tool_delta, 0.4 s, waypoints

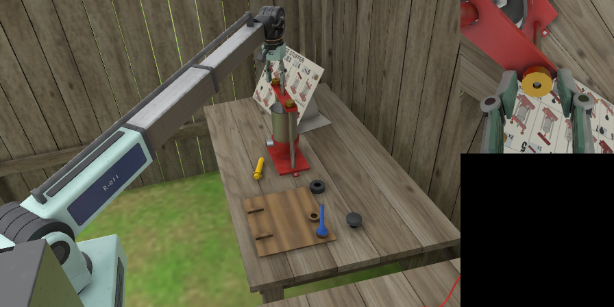R 87 645 1361, 0 100 0, -86 0 51, 43. Base. Camera 936, -7 57 81, 99 13 0

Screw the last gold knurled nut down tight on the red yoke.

R500499500500500363500 B500500500
